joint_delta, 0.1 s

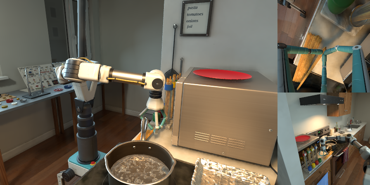R joints 114 37 -116 65 -71 83 -156, 679 -243 923, 0 0 -100, 100 -2 0, 3, tips 0 -9 163, 3 5 167, -6 5 167. Torso joints 278. Base. Camera 949 -994 1384, -41 86 -29, 90 44 2

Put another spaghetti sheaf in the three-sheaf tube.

R500499500500500501500497t500508496i488490489m512491491 B500500500
